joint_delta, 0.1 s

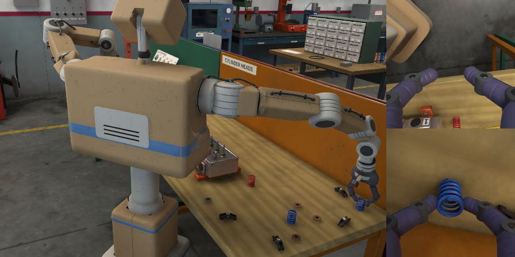R joints 83 65 -125 41 -45 25 16, 355 -703 39, 17 -8 -98, 42 91 0, 25, tips 0 -22 146, 0 20 146. L joints 135 55 -130 120 -77 20 13, 327 375 231, 0 0 -100, 71 70 0, 30, tips 0 23 146, 0 -23 147. Torso joints 595. Base. Camera -929 -598 750, 85 38 -37, 42 -91 3

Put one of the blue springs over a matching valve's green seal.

R505504502510497493500485t500509497i500487496 L500500500500500500500501i500500500 B500500500
